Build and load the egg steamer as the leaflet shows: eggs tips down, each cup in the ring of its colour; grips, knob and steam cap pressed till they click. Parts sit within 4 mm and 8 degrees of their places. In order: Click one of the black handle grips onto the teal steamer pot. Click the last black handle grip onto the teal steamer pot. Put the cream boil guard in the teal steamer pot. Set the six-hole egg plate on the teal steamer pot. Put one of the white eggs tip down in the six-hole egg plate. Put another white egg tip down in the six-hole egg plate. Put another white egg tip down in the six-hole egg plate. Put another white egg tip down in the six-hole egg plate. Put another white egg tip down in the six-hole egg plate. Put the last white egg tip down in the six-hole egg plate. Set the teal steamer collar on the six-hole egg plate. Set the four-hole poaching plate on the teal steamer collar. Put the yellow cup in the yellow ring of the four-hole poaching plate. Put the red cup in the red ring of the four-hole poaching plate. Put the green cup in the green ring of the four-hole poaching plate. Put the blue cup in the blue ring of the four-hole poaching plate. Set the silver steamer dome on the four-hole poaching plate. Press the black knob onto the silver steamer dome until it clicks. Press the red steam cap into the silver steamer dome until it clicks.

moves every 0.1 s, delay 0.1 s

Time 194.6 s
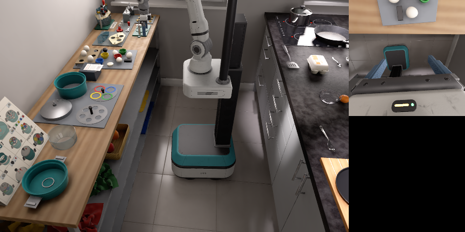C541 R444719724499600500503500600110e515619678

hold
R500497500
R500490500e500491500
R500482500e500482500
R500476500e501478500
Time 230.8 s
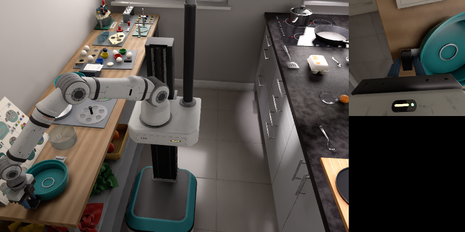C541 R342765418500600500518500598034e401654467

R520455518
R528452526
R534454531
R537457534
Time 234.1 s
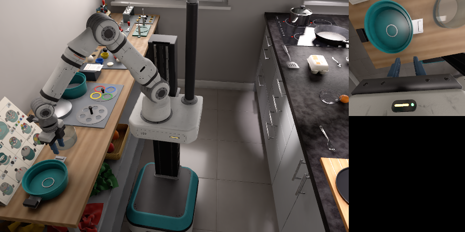C541 R369730460500600500524500597034e429614502

hold
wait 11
B498500500
B494500499
B490500499
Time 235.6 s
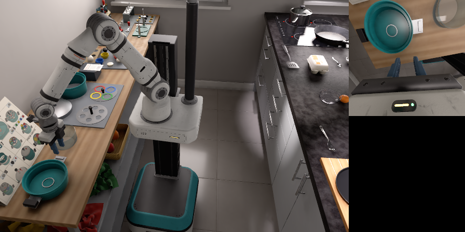C541 R369730460500600500524500597034e429614502

B487500498
B483500498
B479500497
B475500495
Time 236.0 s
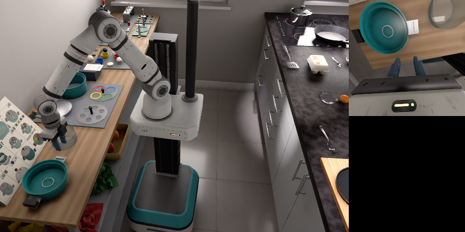C541 R370730466500600500524500597034e430614508

B472500494
B468500493
B465501491
B462501490
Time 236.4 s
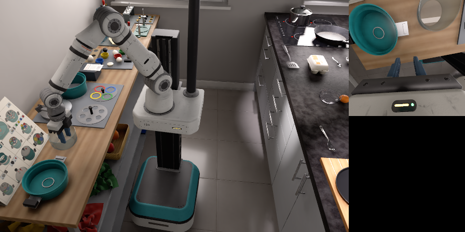C541 R372730478500600500524500597034e432614520

B459501490
B456501490
B453501489
B451501489
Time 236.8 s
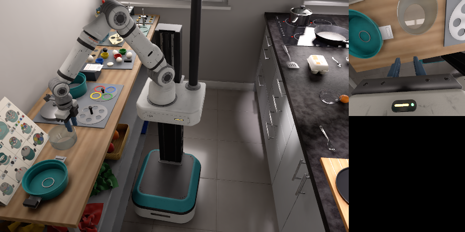C541 R375730496500600500526500597034e436614537

B449501489
B447501489
B445501488
B443501488
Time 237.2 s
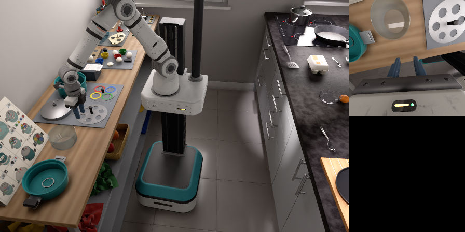C541 R379730520500600500527500596034e440614560

B442501488
B441501488
B440501488
B439501489
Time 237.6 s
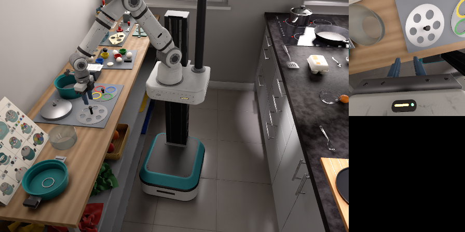C541 R384730550500600500529500596034e446614592

B439501489
B439501489
B439501489
B439502489
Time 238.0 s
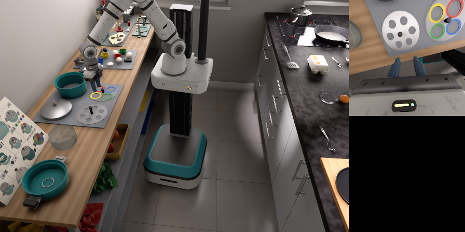C541 R389730575500600500530500595034e451613612

B440502490
B441502491
B442501492
B443501493
